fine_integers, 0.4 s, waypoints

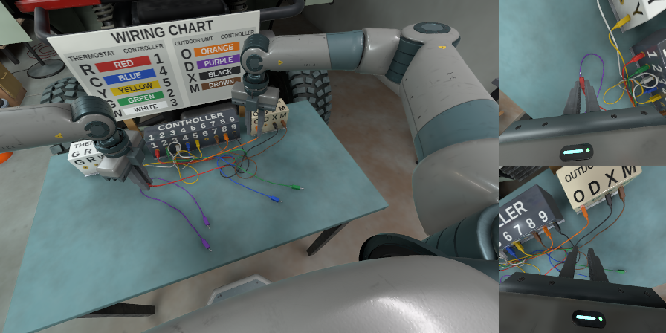R 601 -200 122, 1 0 -100, -56 -83 0, 25. L 530 172 86, 0 0 -100, 90 -43 0, 11. Base. Camera 125 -23 634, 55 -18 -82, -32 -95 0
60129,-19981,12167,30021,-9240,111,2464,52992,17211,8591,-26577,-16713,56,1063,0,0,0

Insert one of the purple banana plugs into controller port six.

52473,-13818,12109,23844,-20411,57,2464,58155,25611,8614,-29673,-10306,-45,0,0,2,1
